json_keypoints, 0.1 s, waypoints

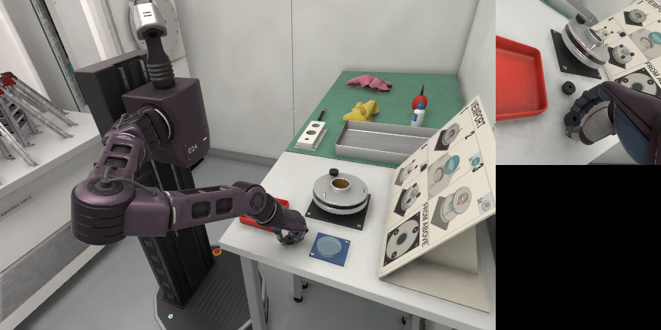R 455 -127 876, 0 0 -100, 70 72 0, 19, tips 12 23 105, 21 56 106, 5 54 105, -9 36 47, -18 35 43. Base. Camera 647 -600 1432, -43 72 -54, 88 46 -10
{"arm": {"points": [455.3, -126.9, 996.3, 441.2, -140.8, 876.4, 468.5, -112.6, 876.3], "thumb": [12.4, 23.0, 104.6], "index": [20.5, 55.9, 105.6], "middle": [5.0, 53.8, 104.9], "ring": [-8.8, 36.2, 47.2], "little": [-18.3, 34.9, 42.7]}, "base": [0.0, 0.0, 0.000]}

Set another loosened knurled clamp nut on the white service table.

{"arm": {"points": [456.0, -127.4, 997.0, 436.0, -146.7, 877.0, 475.0, -106.9, 877.0], "thumb": [12.4, 12.1, 104.4], "index": [20.4, 65.7, 105.5], "middle": [5.0, 64.7, 104.9], "ring": [-8.8, 34.2, 49.2], "little": [-18.3, 33.9, 45.7]}, "base": [0.3, -0.2, 0.000]}
